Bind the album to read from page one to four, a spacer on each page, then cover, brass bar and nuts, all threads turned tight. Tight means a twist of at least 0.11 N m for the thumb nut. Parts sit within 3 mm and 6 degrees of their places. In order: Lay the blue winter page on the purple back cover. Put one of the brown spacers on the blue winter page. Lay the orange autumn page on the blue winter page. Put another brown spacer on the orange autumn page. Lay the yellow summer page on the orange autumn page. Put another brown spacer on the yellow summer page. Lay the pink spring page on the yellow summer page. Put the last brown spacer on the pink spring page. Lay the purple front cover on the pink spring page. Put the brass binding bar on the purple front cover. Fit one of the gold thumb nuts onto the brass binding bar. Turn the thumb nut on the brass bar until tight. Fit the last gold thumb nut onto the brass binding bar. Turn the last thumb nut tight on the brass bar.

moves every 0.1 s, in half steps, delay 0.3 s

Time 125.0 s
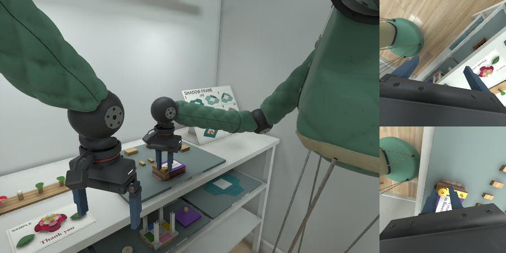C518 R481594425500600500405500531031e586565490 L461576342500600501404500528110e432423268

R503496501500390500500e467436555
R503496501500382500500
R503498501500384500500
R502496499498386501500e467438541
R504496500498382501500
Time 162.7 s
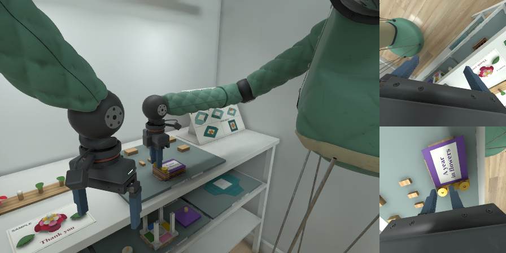C518 R472594434500600500571500430031e571532512 L461576342500600500404500528110e433423267

R502496499499382498500
R502496499500384500500
R503496501498386501500e472452507
R503496501498384501500
R503496501500412500500
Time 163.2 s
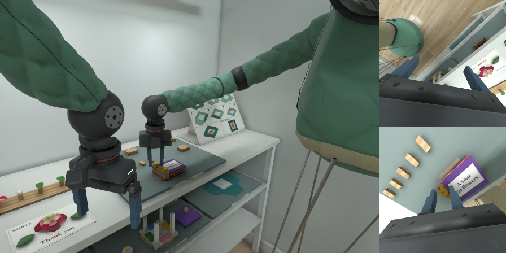C518 R472594434501600500596499529031e565519517 L461576342500600501404500528110e433423267

R504498500500460500500
R503498501500490500500
hold
R502496499500500500479
hold
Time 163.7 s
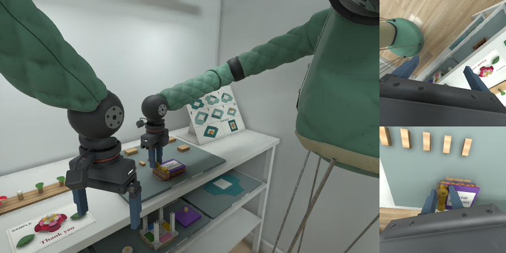C518 R472594434501600500545500589031e561509519 L461576342500600501404500528110e433423267

hold
hold
hold
R504498500500530500500
R504498500500576500500
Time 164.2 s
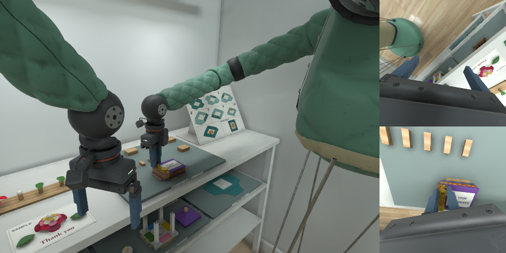C518 R472594434501600500544499590020e560509519 L461576342500600501404500528110e433423267

R504498500500608500500
R504498498500614500500
R504498498500616500500e514548484
R502498499500616500500
R502498499498616501500
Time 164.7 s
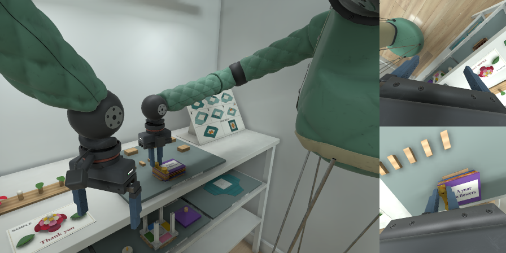C518 R472594434501600500591499542020e564517517 L461576342500600501404500528110e433423267

R502498499499618503500
R502498499501618502500e515552477
R501498497500618500500
R501498497500618500500
R502498499498616501500
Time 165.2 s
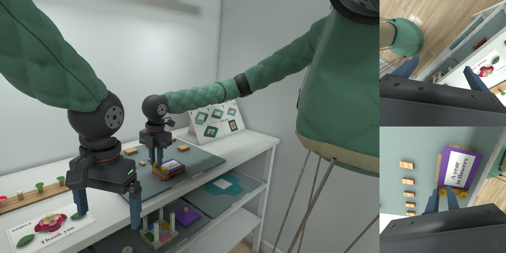C518 R472594434500600500587500450020e569527514 L461576342500600501404500528110e433423267

R502498499499618503500e517556467
R502498499499620503500
R502498499500616500500
R502498499498616501500
R502498499498616501500e514558453
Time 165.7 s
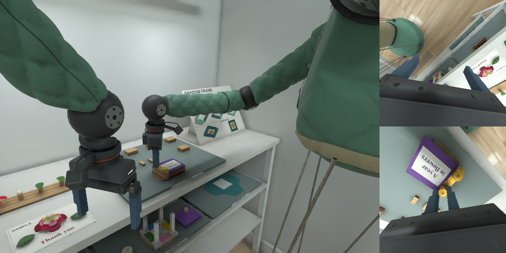C518 R472594434500600501497501400020e575542508 L461576342500600501404500528110e433423267

R502498499500616500500
R502498499500618500500
R502498499501616502500e511558438
R503498501501616502500
R503498501500618500500
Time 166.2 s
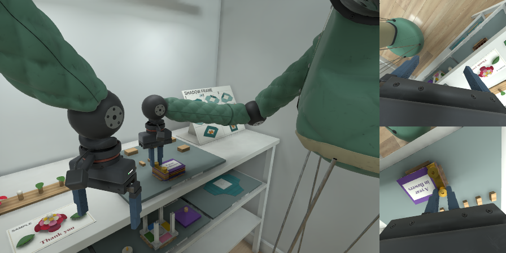C518 R472594434500600500411500455020e580557496 L461576342500600501404500528110e433423267

R503498501500586500500
R502498499500538500500e496514475
R502496499500510500500
hold
R503496501500500500511
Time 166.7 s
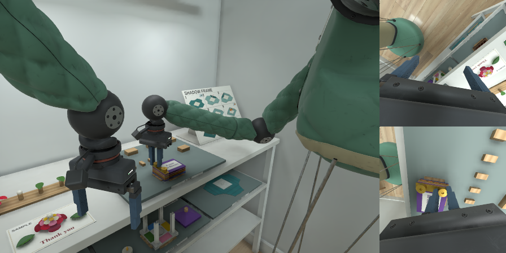C518 R472594434500600500410500543020e585573479 L461576341500600501404500528110e433423267

hold
hold
R504498498
R504498498500498500500
R503498501500470500500
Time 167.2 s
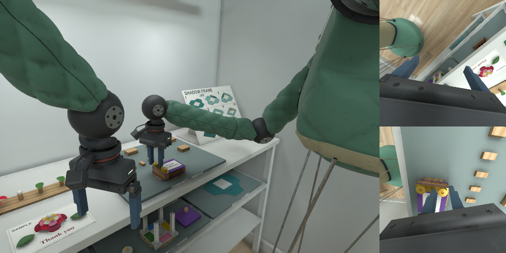C518 R472594434500600500411500545031e585572479 L461576342500600501404500528110e433423267

R503496501500424500500
R503496501500392500500e476442568
R503496501498384501500
R503498501498386501500
R503496501498384501500e472436555
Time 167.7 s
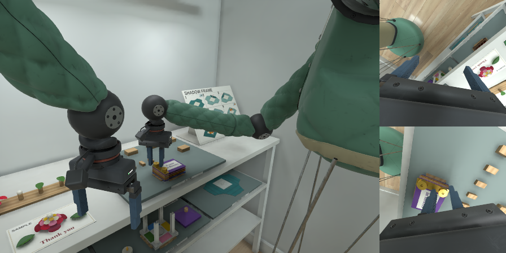C518 R472594434500600501400500510031e584569484 L461576342500600501404500528110e433423268

R503496501500382500500
R502496499500384500500
R502498499499384498500
R503496501499382498500e470438538
R503496501498384501500
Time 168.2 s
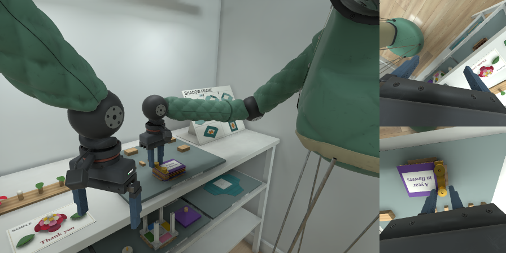C518 R472594434500600500452500412031e578550502 L461576342500600501404500528110e433423267

R503496501498384501500
R504496500500384500500
R503496501500386500500e468444521
R502496499500386500500
R503496501500384500500
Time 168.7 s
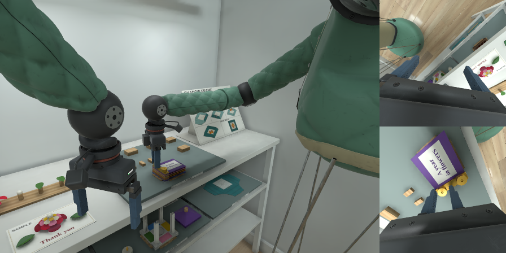C518 R472594434500600500546500411031e573537510 L461576342500600500404500528110e433423267

R504496500499382498500
R503496501499384498500
R502498499500382500500e471450510
R502498499498384501500
R503496501498386501500
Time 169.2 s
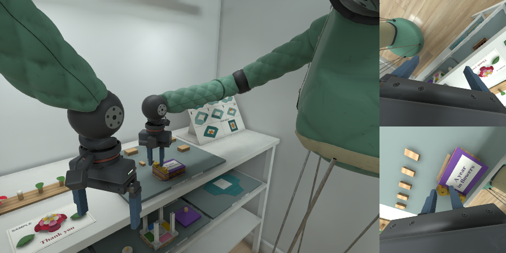C518 R472594434501600500600499497031e567523516 L461576342500600501404500528110e433423267

R503496501500384500500
R503496501500412500500
R503496501500458500500
R504498500500490500500
hold
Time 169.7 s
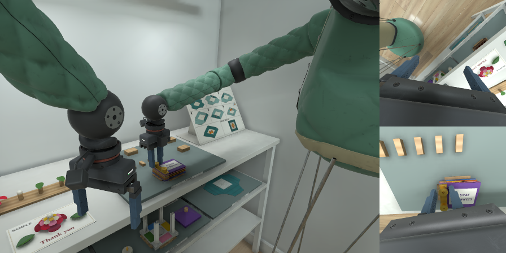C518 R472594434500600500548500588031e561509519 L461576342500600501404500528110e433423267

R503498501500500500479
R503496501
hold
hold
R502496499500502500500
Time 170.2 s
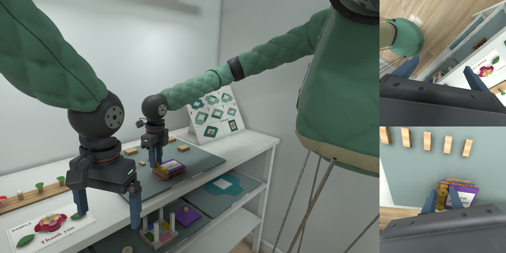C518 R472594434501600500544499590020e560509519 L461576342500600501404500528110e433423267

R502496499500530500500
R502496499500576500500e507528492
R504498500498606501500
R503498501499616503500
R502498499500616500500
R502498499500616500500e512548483
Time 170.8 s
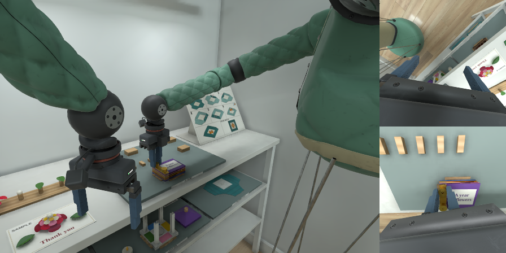C518 R472594434501600500573499568020e563514518 L461576342500600501404500528110e433423267

R504498498500616500500
R504498498500618500500
R502498499500614500500
R502498499500616500500
R502498499500616500500e513550473
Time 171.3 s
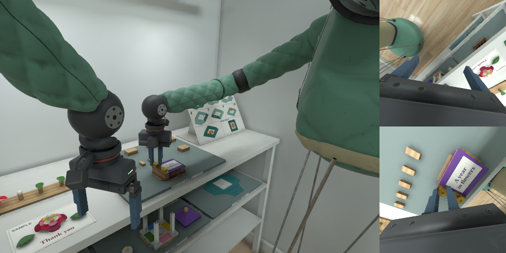C518 R472594434500600500595499469020e569527515 L461576342500600501404500528110e433423267

R504498498500616500500
R504498498500616500500
R502498499501618502500
R502498499501618502500e516558461
R502498499498618501500
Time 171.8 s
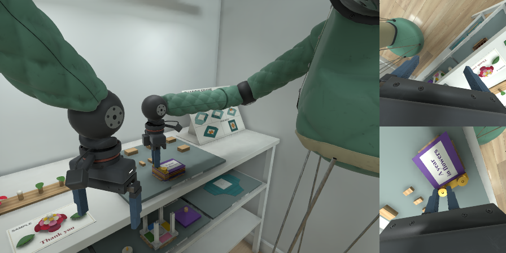C518 R472594434500600500530500405020e573538510 L461576342500600501404500528110e433423267

R502498499498618501500
R502498499500618500500e514558448
R502498499500618500500
R502498499501616502500
R502498499501618502500e511560434
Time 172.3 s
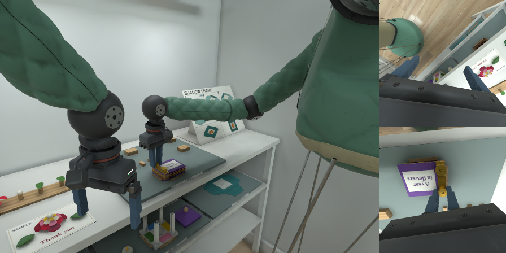C518 R472594434500600500430500428020e579554499 L461576342500600501404500528110e433423267

R502498499500616500500
R504498500500588500500
R504498498500542500500
hold
hold
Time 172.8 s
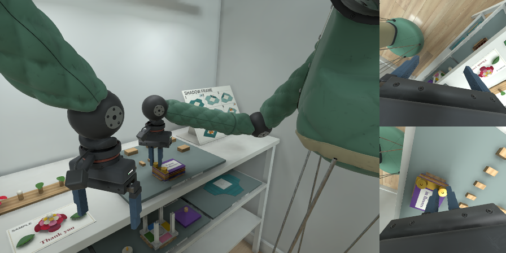C518 R472595434500600500404500527020e585569484 L461576341500600501404500528110e433423267

R503498501500500500511
hold
hold
hold
hold
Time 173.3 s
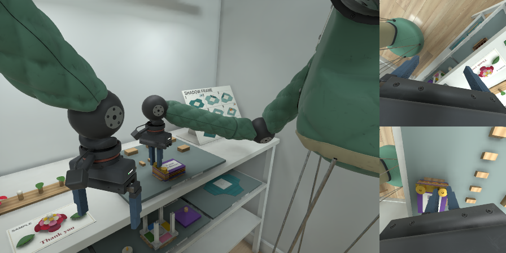C518 R472595434500600500411500545020e585572479 L461576342500600500404500528110e433423267

R502496499500472500500
R502496499500430500500e480458548
R503496501500402500500
R504496503500394500500
R503498501498394501500e475442557
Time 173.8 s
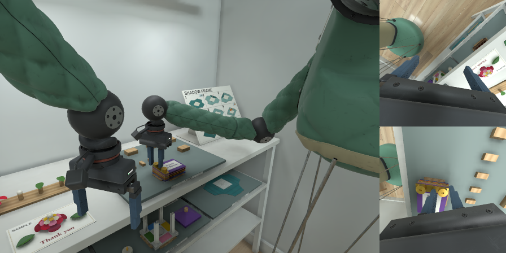C518 R472595434500600500407500538031e585571481 L461576342500600501404500528110e433423267

R503496501498394501500
R504496500498394501500
R504496498499392498500
R503496501499422498500
R503496501500462500500
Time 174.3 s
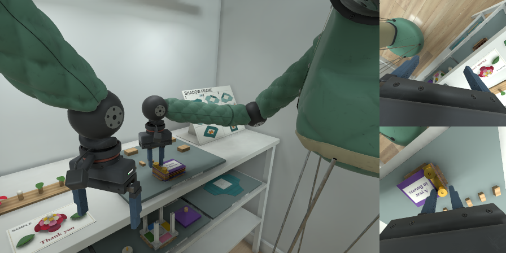C518 R472595434500600500421500439031e580554500 L461576342500600500404500528110e433423267

hold
hold
R503496501498502501479
hold
R503498501500500500500
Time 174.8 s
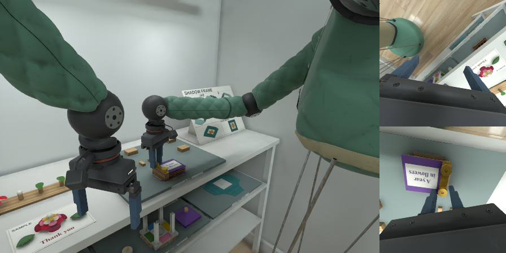C518 R472595434500600500456500410031e578549503 L461576342500600501404500528110e433423267

R502498499
hold
R502498499500528500500e496510488
R502498499500572500500
R502498499500602500500
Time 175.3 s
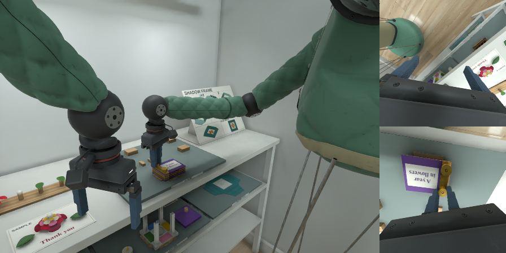C518 R472594434500600500456500410020e578549503 L461576342500600501404500528110e433423267

R504498500500614500500e514558448
R504498500501606502500
R502498499501592502500
R502498499500574500500
R502498499500558500500e498520474
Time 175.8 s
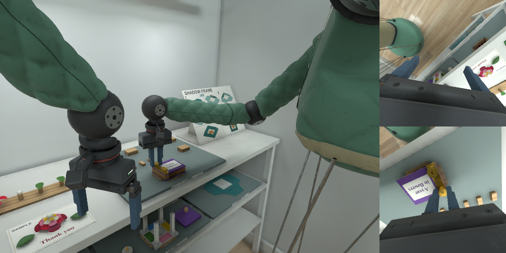C518 R472594434500600500410500456020e581558496 L461576342500600501404500528110e433423267

R502498499500536500500e494500496
hold
hold
R503498501498502501516
hold
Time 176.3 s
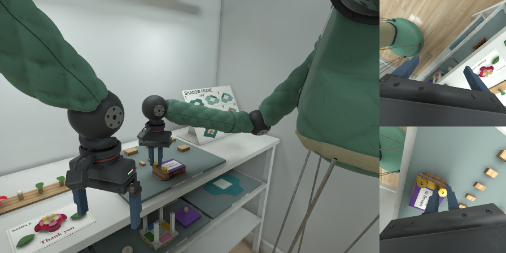C518 R472594434500600500401500516020e583565488 L461576342500600501404500528110e433423267

hold
hold
hold
hold
R504476500e480476519
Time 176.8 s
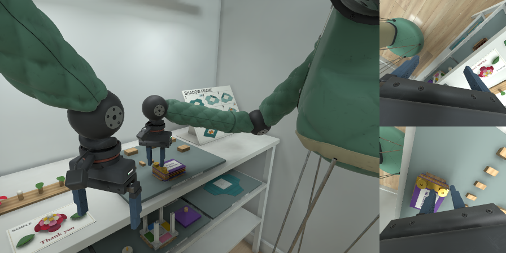C518 R472595434500600499401500517036e584566488 L461576342500600501404500528110e433423267

R504452498e470452542
R509424496e461424565
R520410490e457404575
R538406483e464398576
R552414474500500500500e478428554
R557424471e483438542
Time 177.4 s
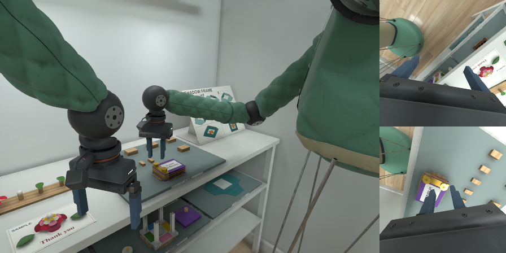C518 R473584433500600500401500517036e580557496 L461576342500600500404500528110e433423267

R555436472e488452530
R541452479e491466518
R529472486e491474513
R514484493e489478510
hold
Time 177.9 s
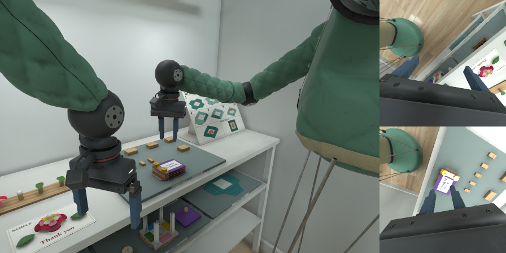C518 R485564427499600500401499517036e575537511 L462576342500600501404500528110e433423267

R503498501
hold
hold
hold
hold
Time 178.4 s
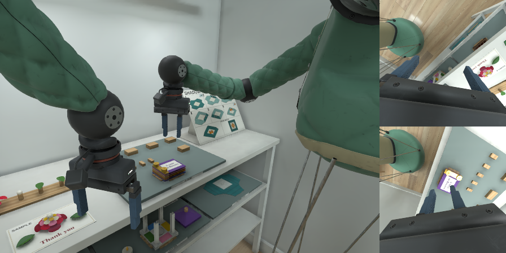C518 R487562426500600500401500517036e574533513 L461576342500600501404500528110e433423267

hold
hold
hold
hold
hold
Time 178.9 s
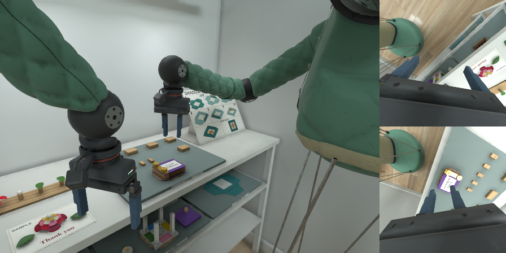C518 R487562426500600500401500517036e574534513 L461576342500600501404500528110e433423267

hold
hold
hold
hold
hold
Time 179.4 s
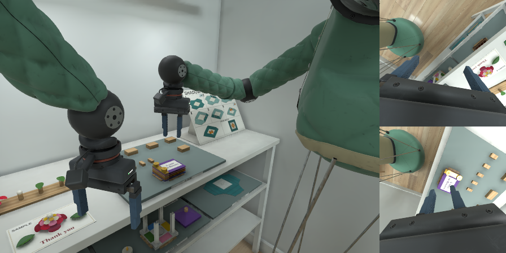C518 R487562426500600500401500517036e574534513 L461576342500600501404500528110e433423267

done
